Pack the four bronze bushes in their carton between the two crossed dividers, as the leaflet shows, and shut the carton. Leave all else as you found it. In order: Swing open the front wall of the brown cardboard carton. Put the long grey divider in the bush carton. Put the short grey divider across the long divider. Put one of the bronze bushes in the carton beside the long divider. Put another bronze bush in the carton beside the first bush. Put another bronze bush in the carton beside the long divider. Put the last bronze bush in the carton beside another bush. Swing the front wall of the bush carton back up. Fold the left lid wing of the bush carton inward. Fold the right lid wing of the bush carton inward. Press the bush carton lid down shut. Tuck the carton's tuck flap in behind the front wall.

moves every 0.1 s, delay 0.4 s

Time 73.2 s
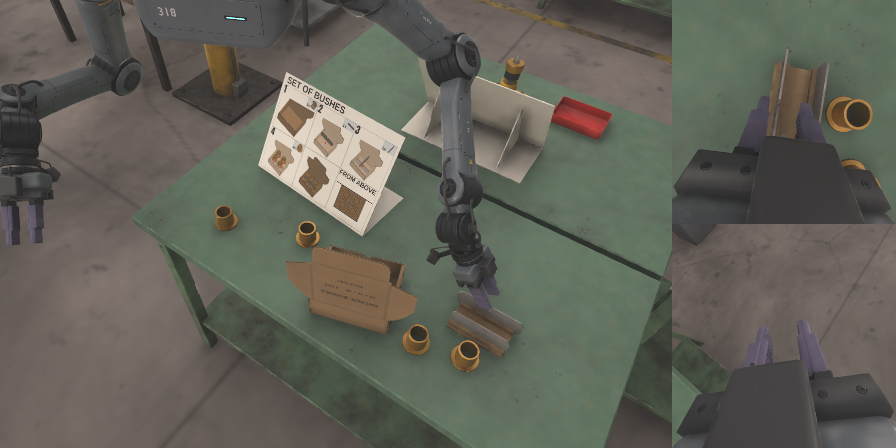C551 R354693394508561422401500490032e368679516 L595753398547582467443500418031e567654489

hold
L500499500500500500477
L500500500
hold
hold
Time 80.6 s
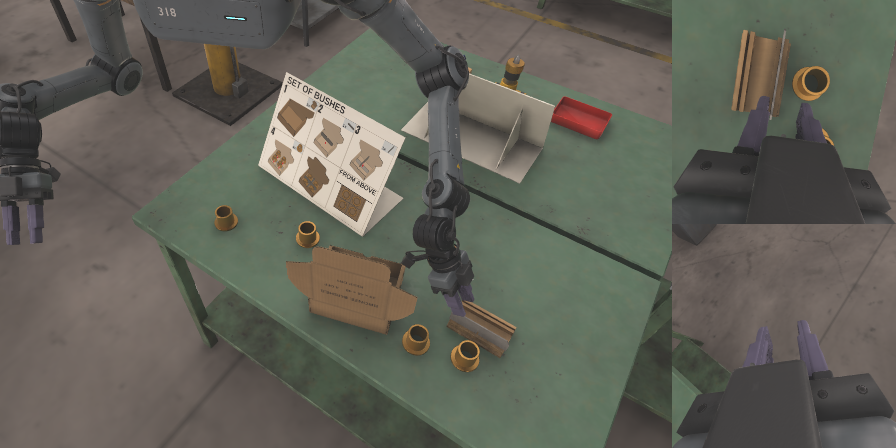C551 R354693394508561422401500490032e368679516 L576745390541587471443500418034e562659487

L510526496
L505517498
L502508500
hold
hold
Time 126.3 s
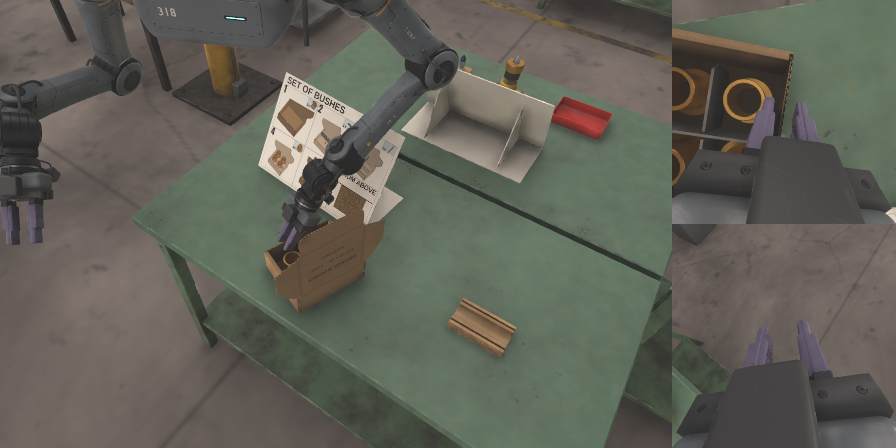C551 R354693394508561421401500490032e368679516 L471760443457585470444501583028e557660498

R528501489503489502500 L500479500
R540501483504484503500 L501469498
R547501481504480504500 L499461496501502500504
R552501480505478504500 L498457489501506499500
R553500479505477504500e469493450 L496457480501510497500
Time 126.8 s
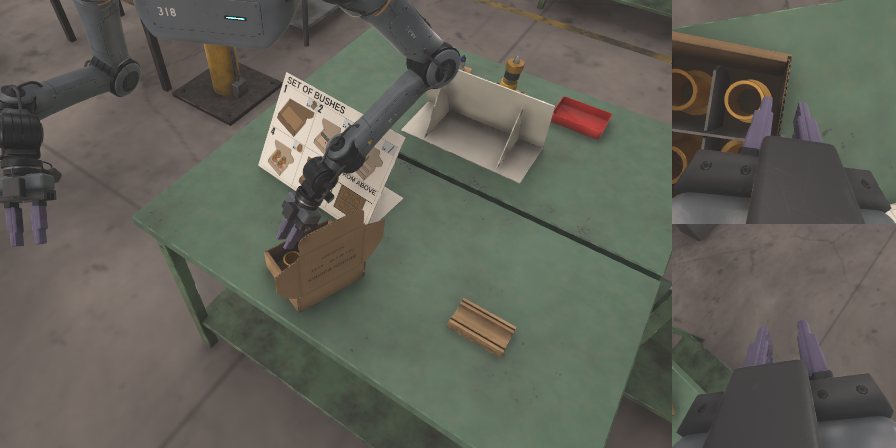C551 R358693392511562423401499484032e368680515 L471757443457585470445501583027e558660498

R552500479505477504500e461486448 L494459472502514496500
R548501481505479504500e464481446 L493462468502517496500
R548501482505479503500e473477443 L495463466502518495500
R548501483505479503500e482475441 L496464466503517494500
R548500482505479503500e491471438 L496468468503515495500
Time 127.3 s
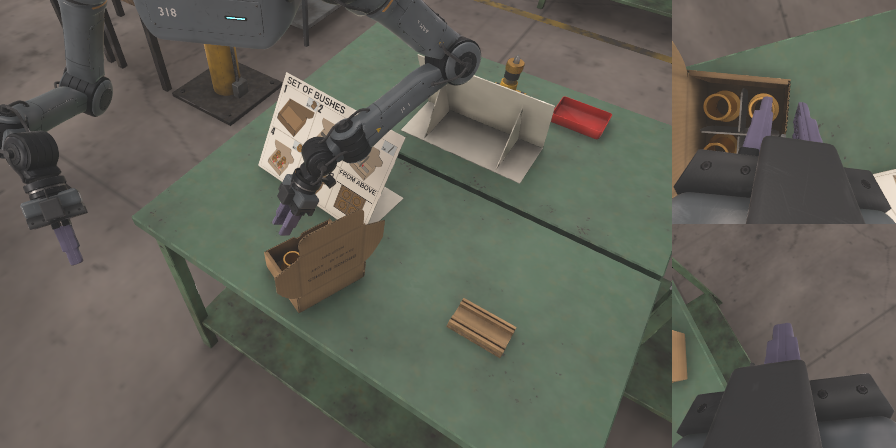C551 R386694382534570437415494448000e357679494 L470735437456587477454501589030e567653492

R550500481506478503500e500467435 L498474474502513495500e484498441
R552501481505477504500e509463434 L499483484502509497500e492492456
R551500481505478504500e517460437 L500493492
R544500485505481503500e521460446 L500499500501502499500
R535500488504484502500e521464458
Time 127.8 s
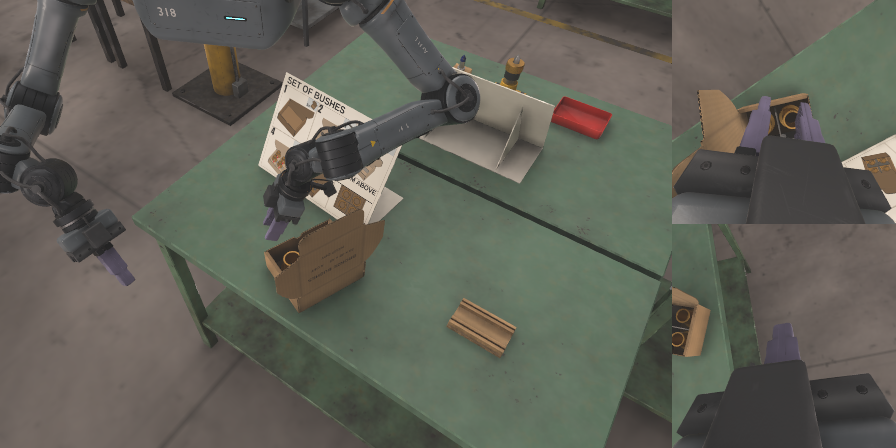C551 R412695372549578461442495418000e344666463 L467716420459591492483501598031e562658461

R521500492502490502500e515476474 L499500500500500500500
R509499497e506490490 L500500500
hold
hold
hold
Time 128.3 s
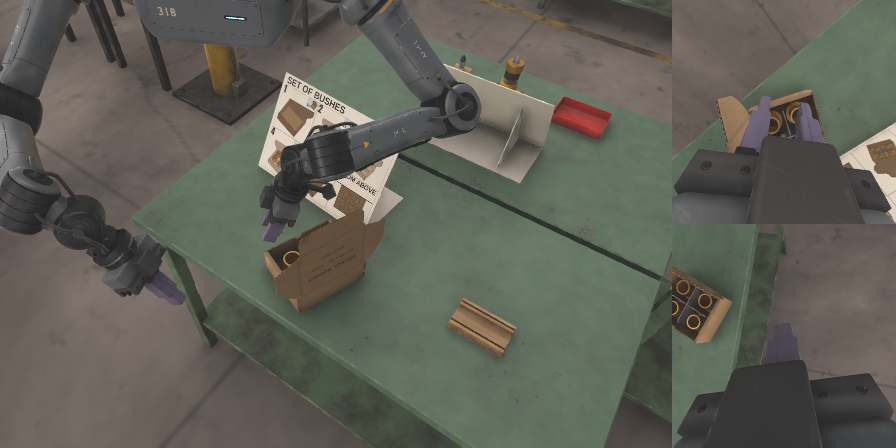C551 R436695364553584486475500403000e354646432 L467712417461592496489500599031e560656450

B498501504
B492503515
B485506530
B478508545
B472510556
B467512564
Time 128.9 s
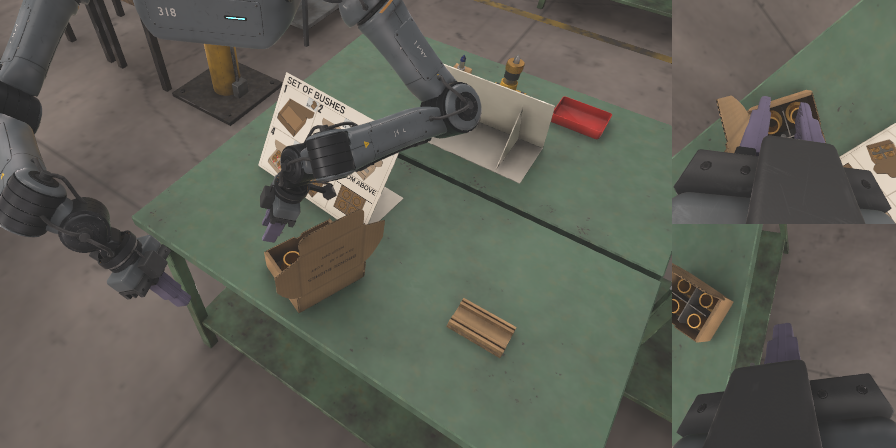C551 R437695363553584487476500403000e356643429 L468712417461592496489500599031e561656451

B465513568
B464512570
B465512568
B468511563
B473510555
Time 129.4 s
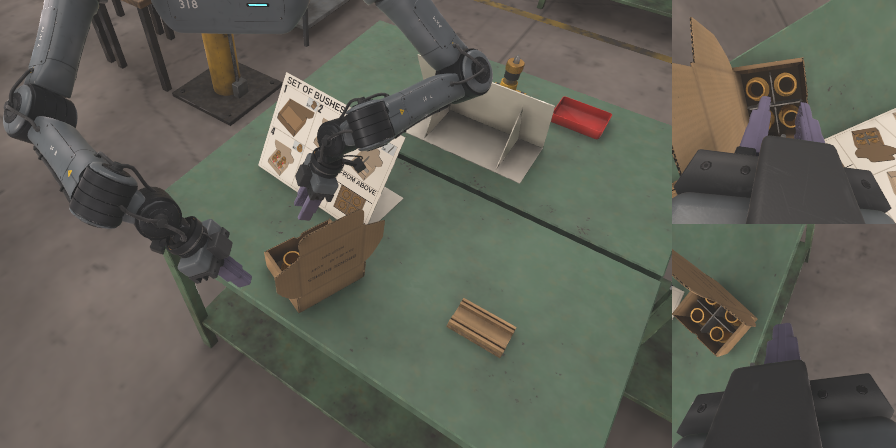C551 R467695376554584497494500400000e375643427 L488712434462592489471500596031e573656484

B479508543
B485505530
B493503515
hold
hold
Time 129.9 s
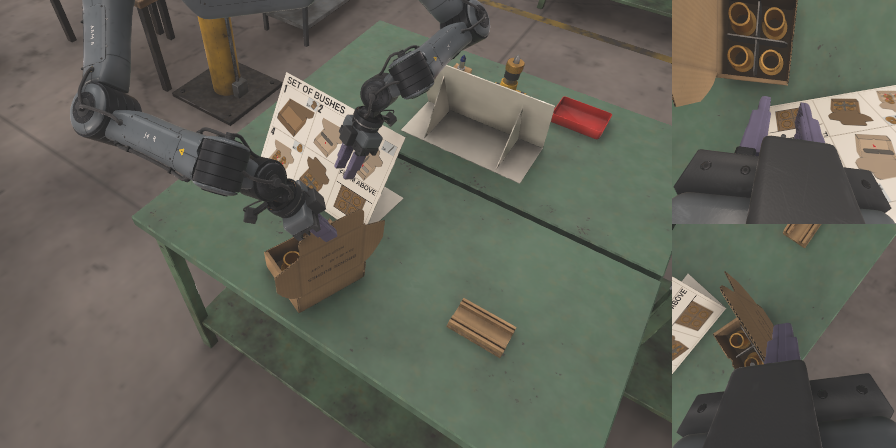C551 R505695404553584510519500402000e403643429 L510712465466592480448500586031e580656534

hold
hold
hold
L501500498
L503500489e503497490
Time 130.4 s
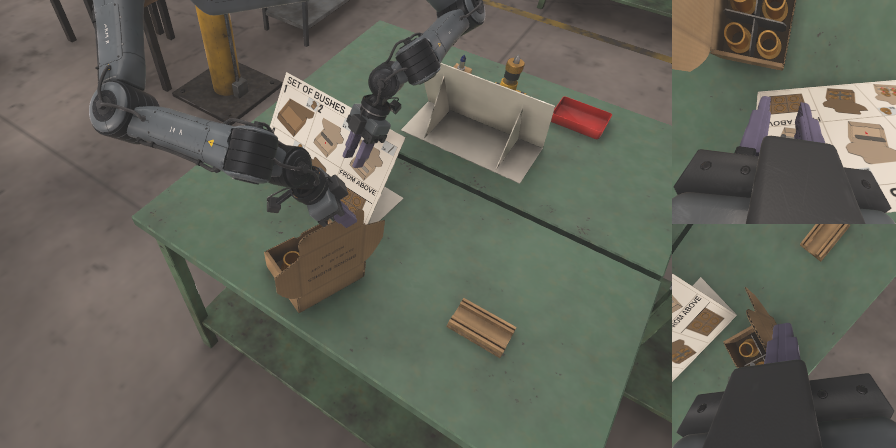C551 R512695410553584513524500403000e409643430 L514712472468592478443500583031e580656545

L506500478e506493479
L510500467e509488470
L513500460e510483464
L515499455e508482461
L515499454500501500500e501489464
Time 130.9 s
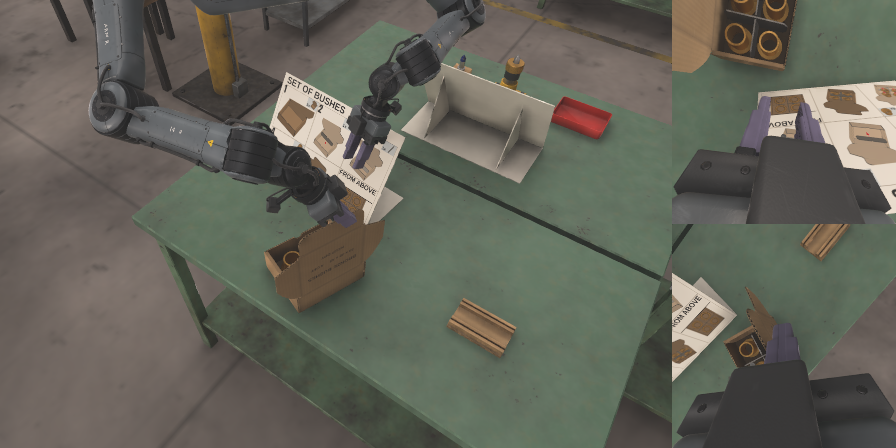C551 R512695411553584513525500403000e409643430 L514712470468592478444500583031e581655543

L514500455
L513500458
L511500465e495494475
L508500473e499489479
L505500486
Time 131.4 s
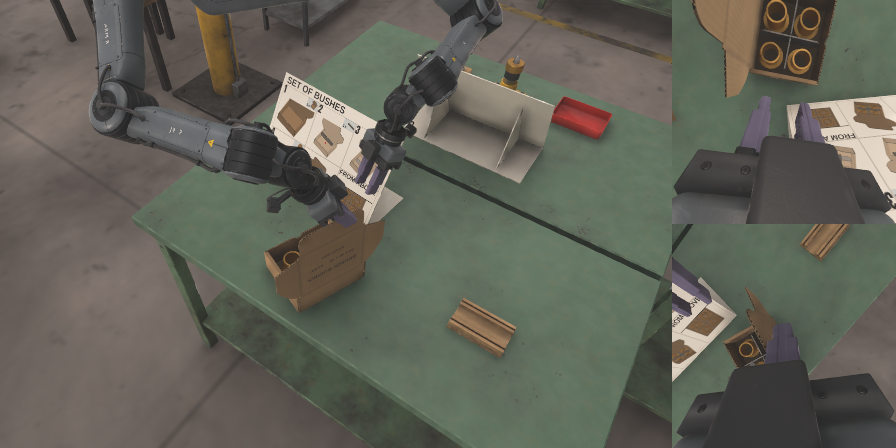C551 R512695411553584513524500403000e409643430 L522712448468592478444500583031e584648524

L502499496
hold
L500500500
hold
hold
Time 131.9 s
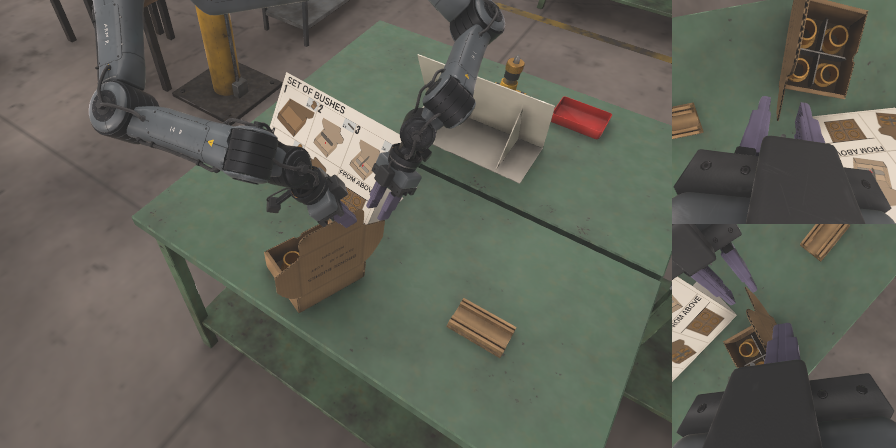C551 R512695410553584513524500403000e409643430 L527712431467592479444499583031e582645512

hold
L500500499
hold
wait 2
R499505500 L499510500500500500493
R498510499 L499520499
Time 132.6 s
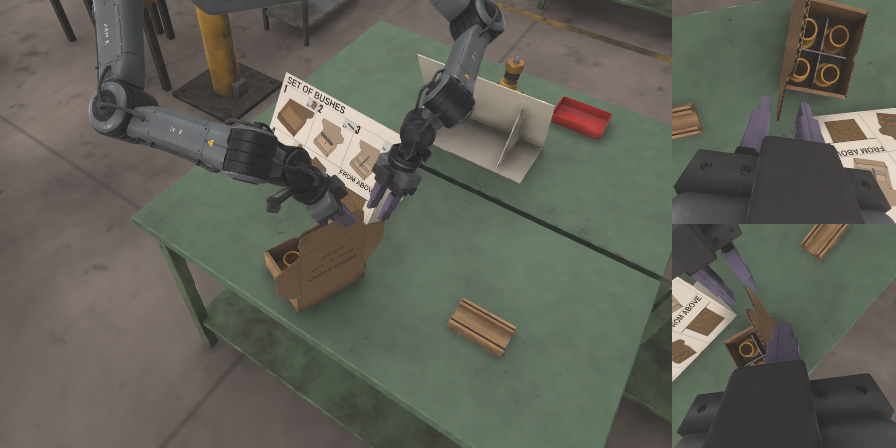C551 R512695411553584513525500403000e409643430 L527712431467592478444500583031e582645512

R496514499 L498526500
R496515499 L498528499
R496515500500501500500 L499524499
R496513501 L500517500499500500475
R496508503 L500508500
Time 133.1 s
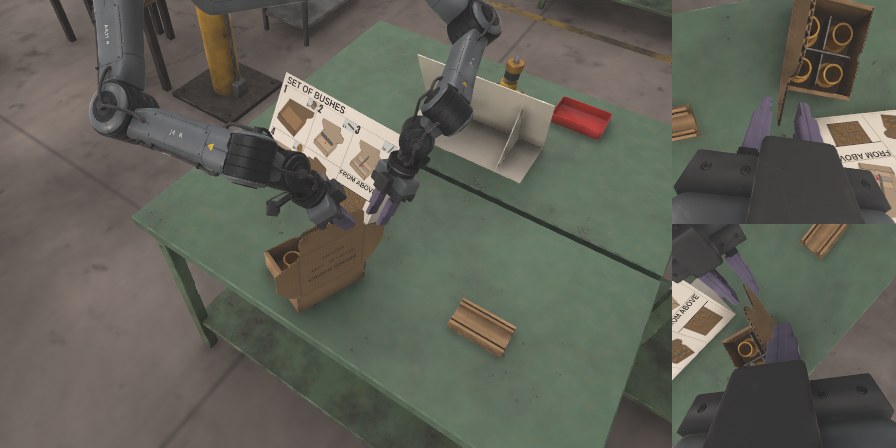C551 R511698410553584513525500403000e409644431 L527718431467592479444500583024e581647512

R497503503 L500502500
R498501502
hold
hold
hold
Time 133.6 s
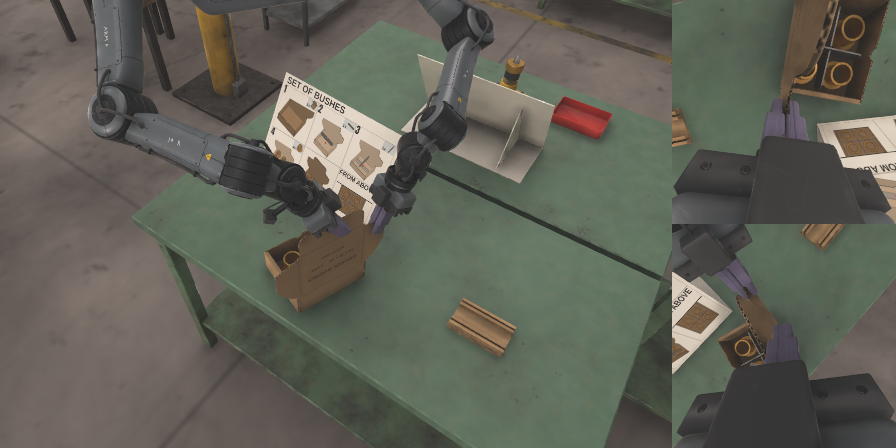C551 R509704411553584513524500403000e406647433 L527727431467592478444500583006e578650512

R498500504
R496499508
R494500510
R493500512
R493501514
R492503515
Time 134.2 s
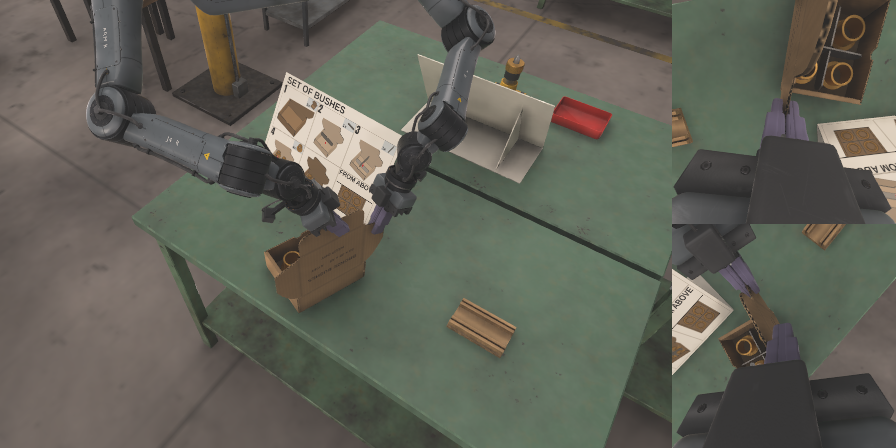C551 R508704413553584513524500403000e405648433 L527727431467592478444500583005e578650513

R492507516
R492511517
R493515517
R494518515
R496519512
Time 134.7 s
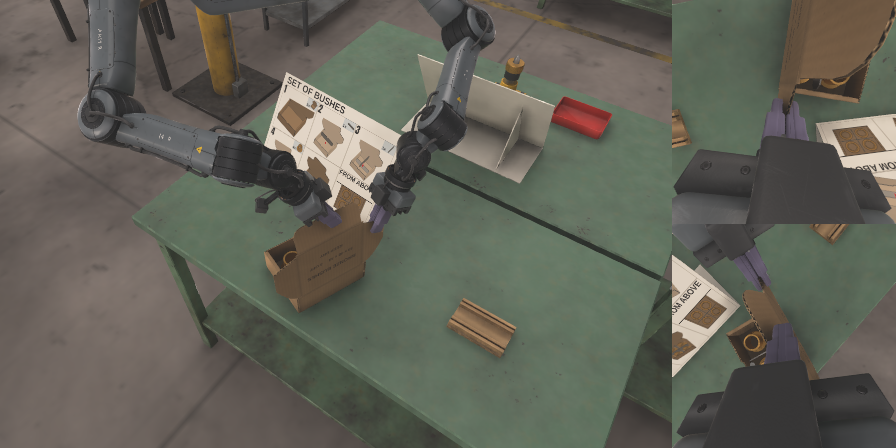C551 R504705419553584512523499403000e399651435 L526727431467592478445500584005e578650513

R497518510
R498514507
R498510505
R499506502
R499504502
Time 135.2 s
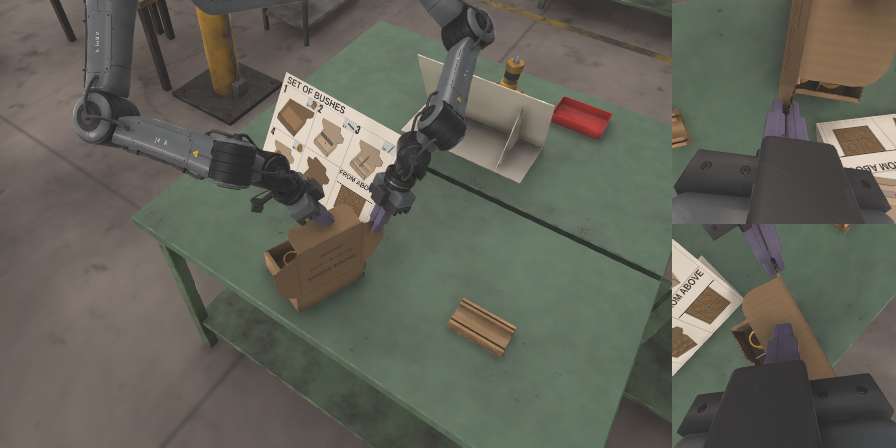C551 R500713425553584512523499403000e394656440 L526727431467592478445500584005e578650513

hold
hold
R494498497
R489493490
R483487481500498501500
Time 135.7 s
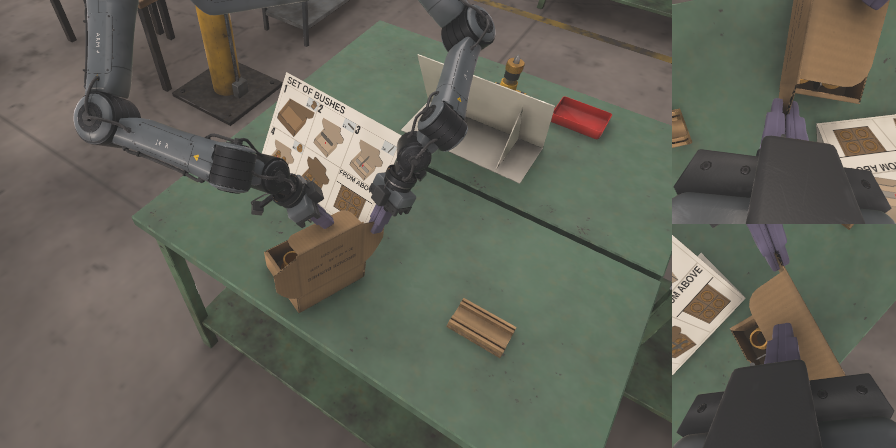C551 R500715426553584512524499403000e393656441 L526727431467592478445500584005e578650513

R479484476500495501500
R478484473500493501500 L499502499500500500500
R477487471499491502532e497477482
R475492471499489502500e498473481
R474497471499488502500e499472482
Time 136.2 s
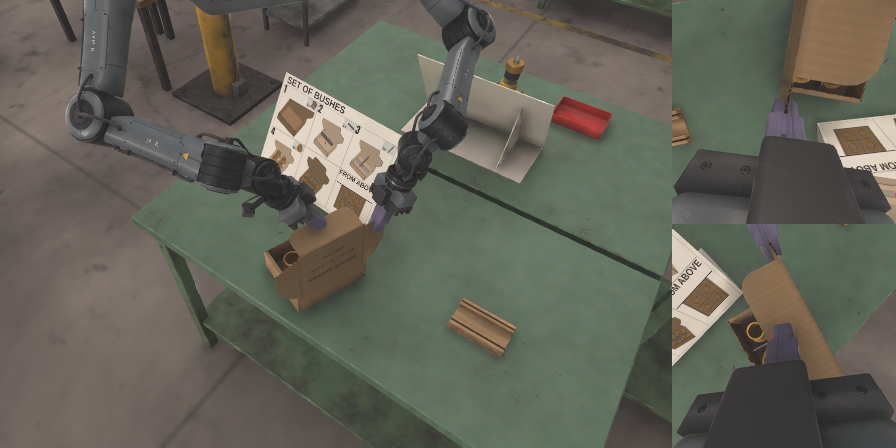C551 R495711421552584514526500403000e391654439 L527727431467592478444500583002e578650512

R477506474500488502500e505475485
R482514477500489501500e511478486
R489523483500491501500e516482489
R493529489499494501500e518494494
R497532495499496501493e518503500
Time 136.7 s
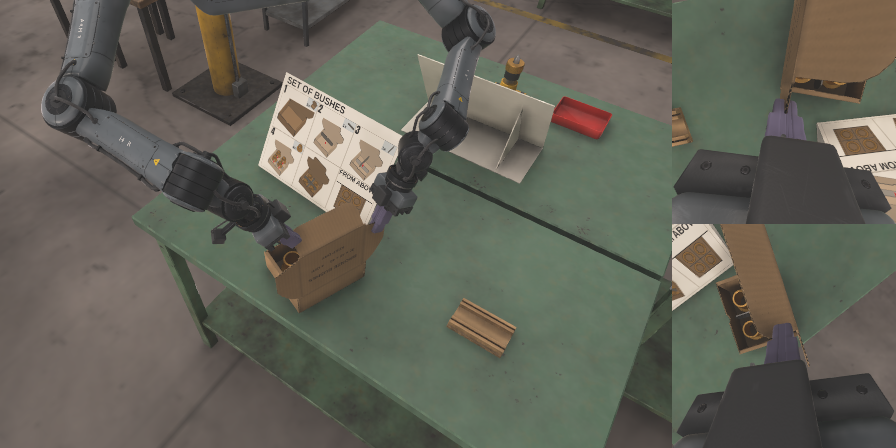C551 R482707405546586522544499410005e389641430 L527727431467592478445500583002e578650512

R499531498
R500524499
R499516500
R499508500
hold
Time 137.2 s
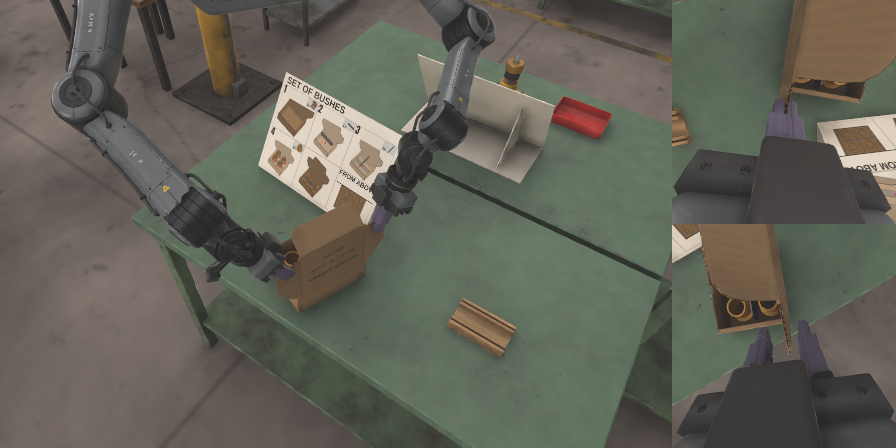C551 R478721398542586528556500417032e398635426 L527727431467592478445500583002e578650512

hold
R500500500500500500475
hold
hold
hold
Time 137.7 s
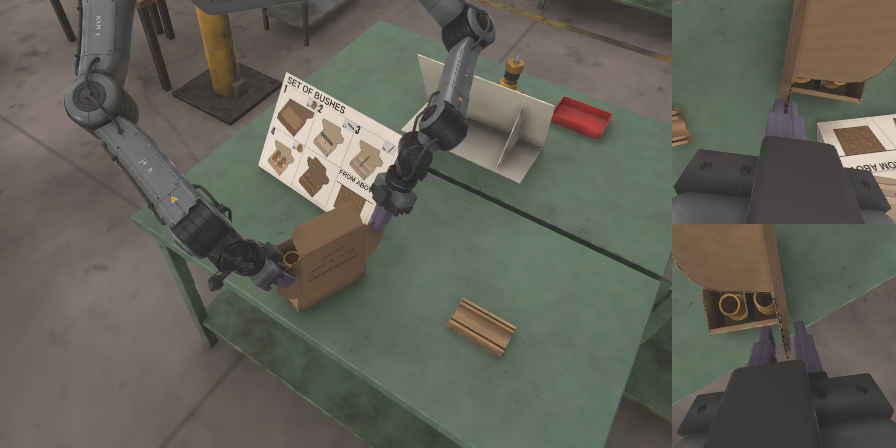C551 R478727398542587528556500417025e402637427 L527727431467592478445500583002e578650512

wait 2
R499500501500503500500 L498502500500497500500
R499500502500507500500 L497502501500493500500
R498500503500513500500 L496502503499487500500
R498500505500519500500 L495502504500481500500
R498500507500526500500 L493502504500474500500
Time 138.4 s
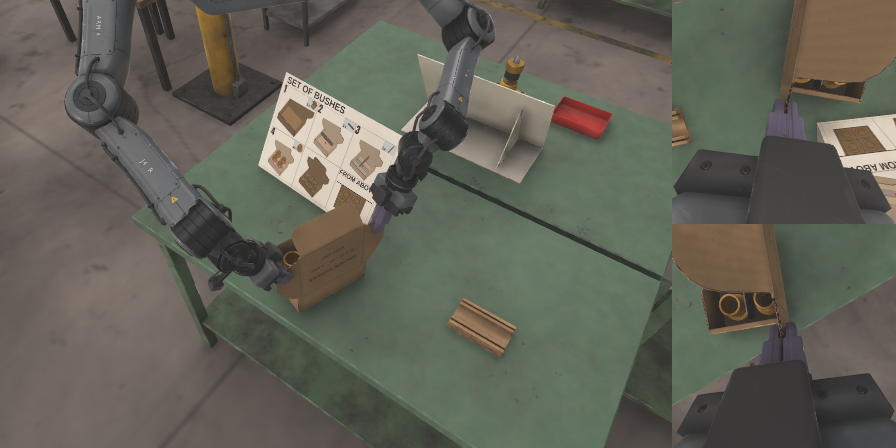C551 R478727398542587528555500417006e401638427 L527727431467592478444500583002e578650513

R498500508500531500500 L492502504500468500500
R499500509500534499500 L490502504500465500500
R501499509500535499500 L490502502501464500500
R503499509501536499500 L489502501501464501500
R504500508500536499500 L489502500500465500500
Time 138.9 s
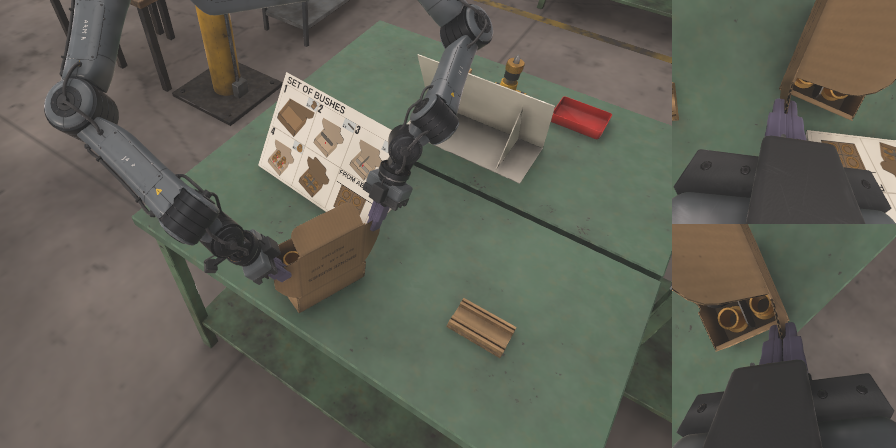C551 R477727400547587514528500404005e388643432 L525727432475592469423500564002e578653519

R506500508500536499500 L489502499500465500500e471521494
R507500507500535499500e505516514 L489502498500465500500e465523493
R507500505500532499500 L490502496501468500500e460524495
R506500504499529499500 L491502497500473500500
R505500504498522499500 L492503499498479499500
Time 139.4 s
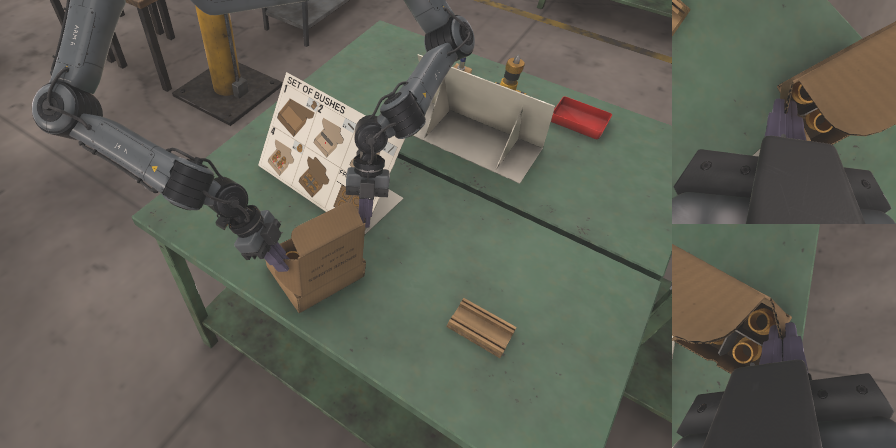C551 R477727405546587481463500407005e375653443 L521727434500592460400500501002e570663523

R503501504496516497500 L492503501497485498500
R500503506493509495500 L490504504493491496500
R496504509490504493500 L489506508490497494500
R494506511488501492500e486482486 L491507511489499493500
R493508512487500492500e495483483 L491509511489500493500
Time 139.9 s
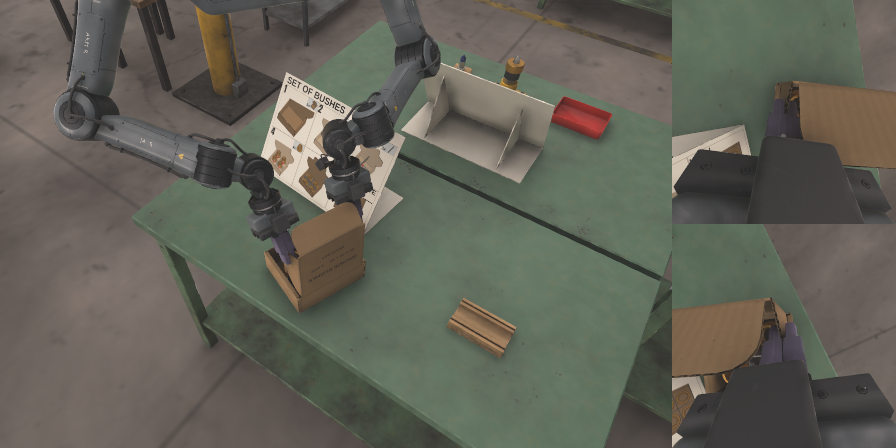C551 R479727409530586459419500441005e379662451 L516727433522591465415500447002e553672521

R493509511488499492500e504491489 L492509510489500493500
R493510511488499492500 L493511511489500493500
R493513512485499491500 L493514512487500491500
R493514512484500491500 L493515513485500490500
R494511510488500494500 L495513510488500493500
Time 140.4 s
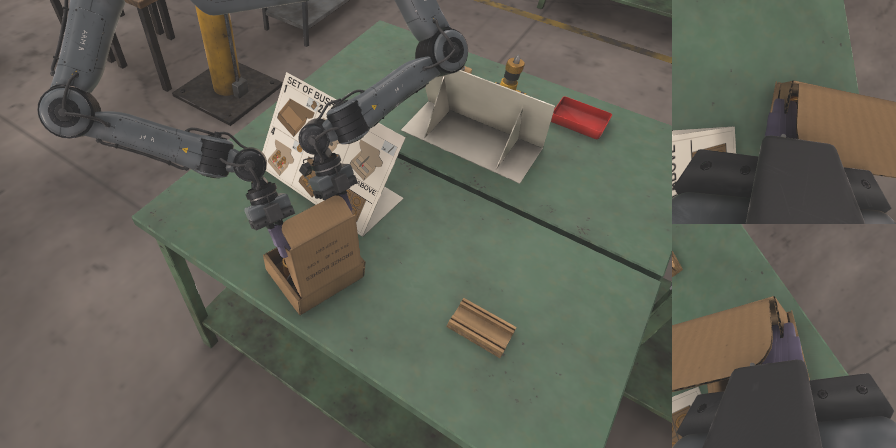C551 R476730415537570439414502449002e374655445 L511730439537578449420499440002e565656502

R497507506493500497500 L498509505493500496500
R499503502497500499500 L500505502497500499500
hold
hold
L501500500500500500500
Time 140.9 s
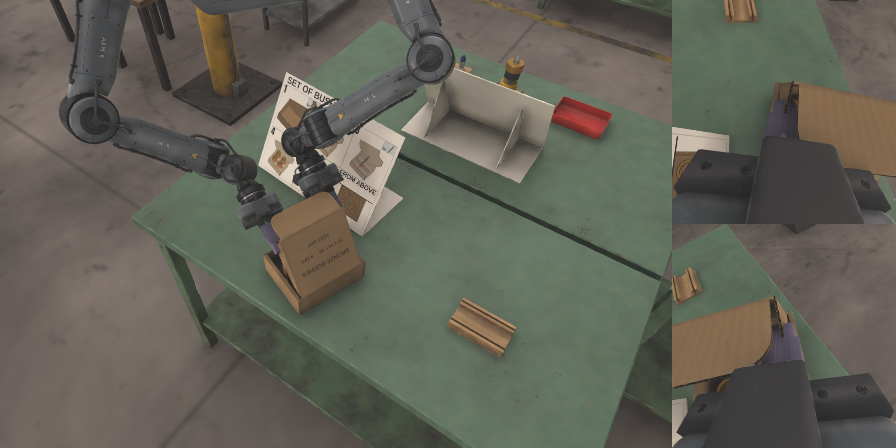C551 R472735420547546425414504448002e380662451 L507736444548557433419498441002e554651486

hold
hold
hold
R501501500 L501500500500500500500
hold
